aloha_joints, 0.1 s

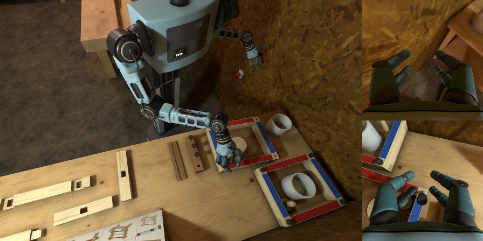R joints 14 -1 -34 92 -19 -71 131, 557 -57 167, 67 -5 -74, -8 -100 0, 30, tips 18 -23 131, 19 23 131, -19 22 131, -19 -22 131. L joints -49 1 60 113 67 -46 53, 177 587 150, 63 32 -71, 46 -89 1, 48, tips 19 32 131, 19 -32 131, -19 -32 131, -19 32 131. Torso joints 837. Base. Camera 571 -379 906, -39 32 -86, 58 81 4
[-0.862, 0.011, 1.044, 1.969, 1.165, -0.795, 0.932, 0.43, 0.019, 0.032, 0.131, 0.019, -0.032, 0.131, -0.019, -0.032, 0.131, -0.019, 0.032, 0.131, 0.246, -0.011, -0.593, 1.602, -0.337, -1.236, 2.288, 0.26, 0.018, -0.023, 0.131, 0.019, 0.023, 0.131, -0.019, 0.022, 0.131, -0.019, -0.022, 0.131, 0.837, 0.000, 0.000, 0.000]

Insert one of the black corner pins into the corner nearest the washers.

[-0.862, 0.011, 1.044, 1.969, 1.165, -0.795, 0.932, 0.43, 0.019, 0.032, 0.131, 0.019, -0.031, 0.131, -0.019, -0.031, 0.131, -0.019, 0.032, 0.131, 0.240, -0.009, -0.594, 1.612, -0.338, -1.240, 2.288, 0.27, 0.018, -0.023, 0.131, 0.019, 0.024, 0.131, -0.019, 0.023, 0.131, -0.019, -0.023, 0.131, 0.837, 0.000, 0.000, 0.000]
